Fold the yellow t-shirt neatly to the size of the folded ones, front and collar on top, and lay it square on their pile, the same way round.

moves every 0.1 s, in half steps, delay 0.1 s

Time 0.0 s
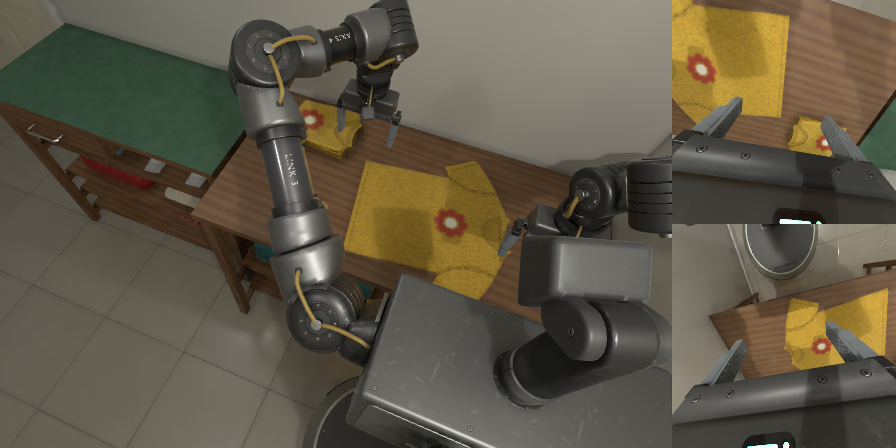C557 R602657331500600500407500537110e663585321 L529667417500600500407500536110e481594378

hold
B500500502
B500500507
B500500514
B500500522
L496500500 B500500529
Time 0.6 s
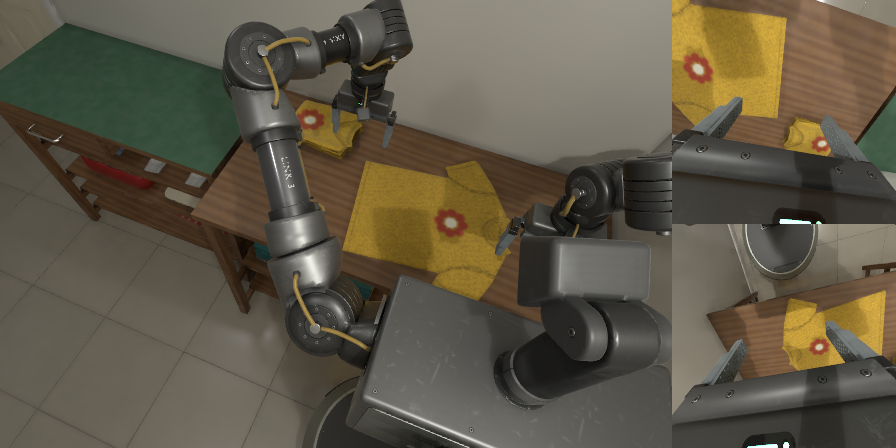C557 R600657332500600500406500534110e662585323 L525667416500600500406500534110e479594377

B500500536
B500500542
R498500499 B500500548
B500500553
L498500499 B500500558
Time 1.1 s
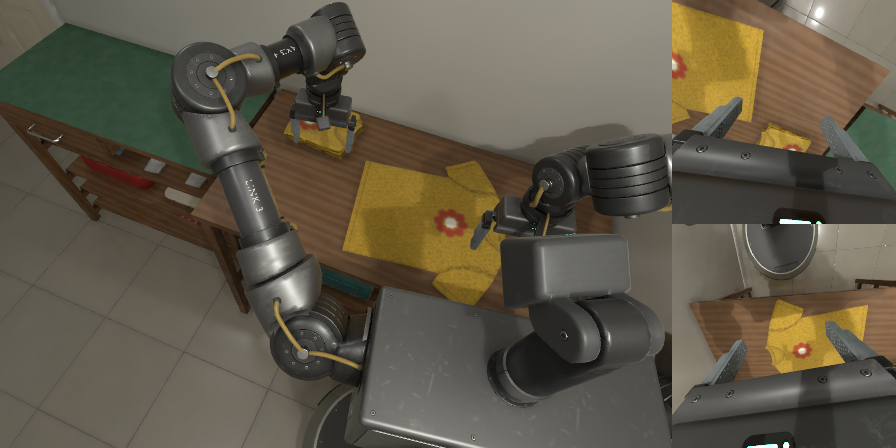C557 R589657337500600500402500519110e652585336 L501667408500600500402500519110e463594364

B500500564
B500500569
B500500573
L499500497 B500500576
B500500579
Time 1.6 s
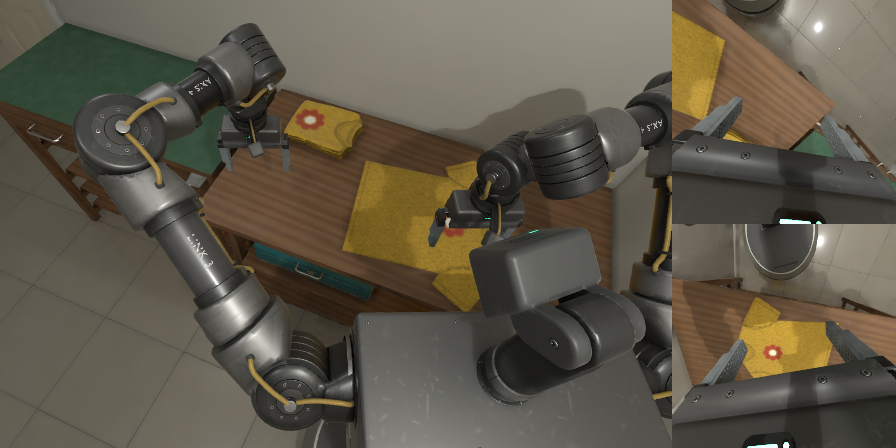C557 R569657341500600500400500494110e631585356 L466667388500600500400500494110e441594336

B500500581
R498498499 B500500582
B500500585
B500500584
B500500583
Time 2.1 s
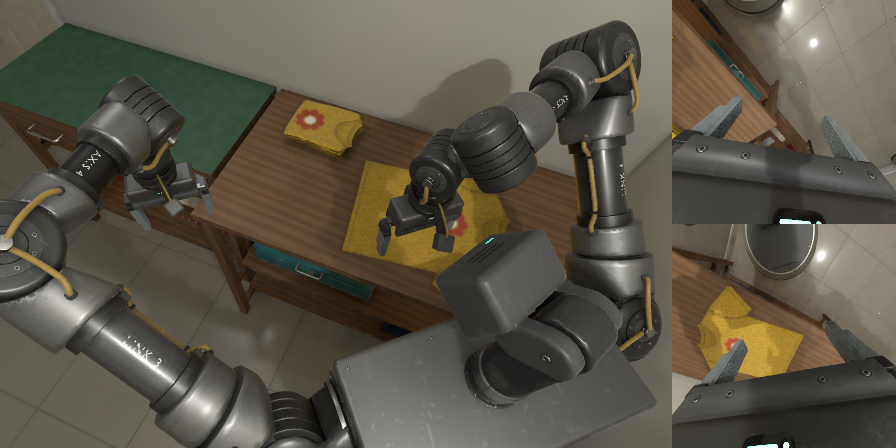C557 R544657339500600500407500463110e599585372 L432667352500600500407500463110e424595296

L501498498 B500500584
B500500583
B500500580
B500500577
B500500574
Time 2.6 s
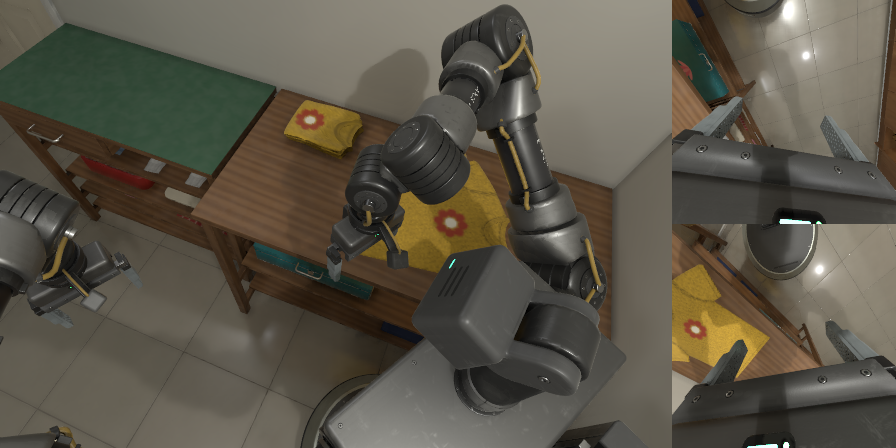C557 R521657330500600500423500437110e563585379 L411667307500600500423500436110e421594251

B500500571
B500500567
R502500501 B500500562
L501500503 B500500556
B500500551
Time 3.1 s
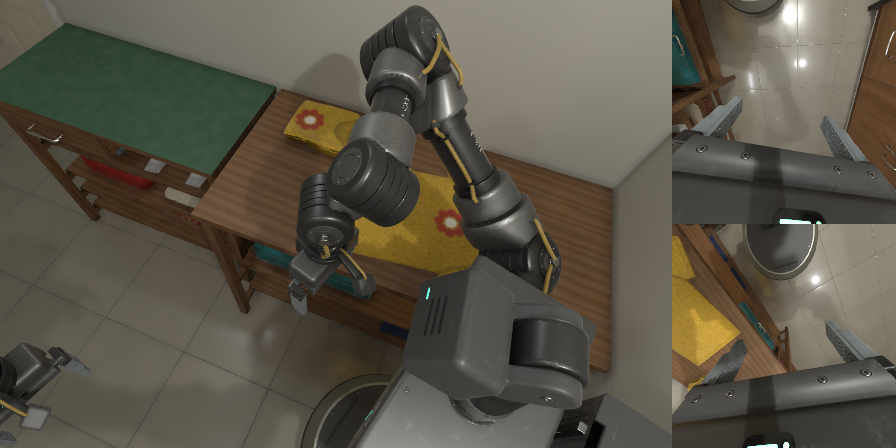C557 R505657317500600500441500419110e533585375 L404667268500600500441500419110e428594215

B500500545
B500500539
R502500501 B500500532
B500500525
L501498503 B500500518
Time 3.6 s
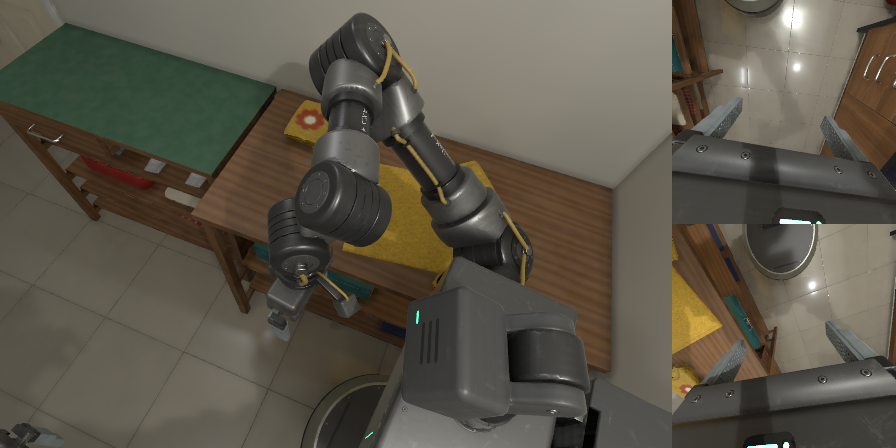C557 R498657308500600500454500411110e515585369 L405667244500600500454500411110e438595194

L500498504 B500500511
B501500504
L501500503 B506500500
R501500503 B515500499
B525500500
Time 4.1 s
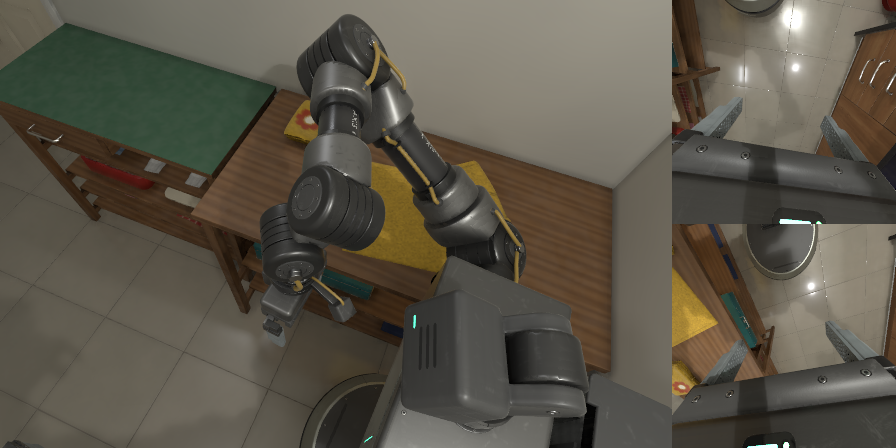C557 R496656307500600500456500410110e511585367 L404667241500600500457500410110e439594191

B535500500
B544500500
B551500499
B557500499
B563500500
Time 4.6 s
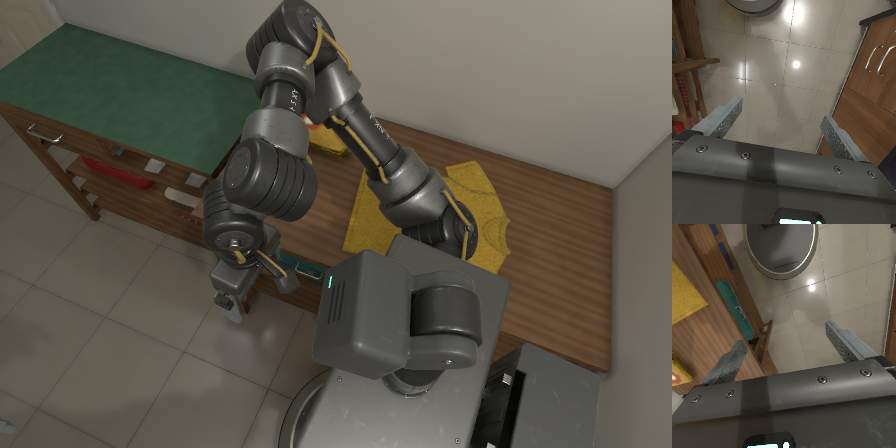C557 R475657317500600500456500410110e493585376 L384667251500600500456500410110e421594199

B566500500
B569500500
B568500500
B567500500
B564500500
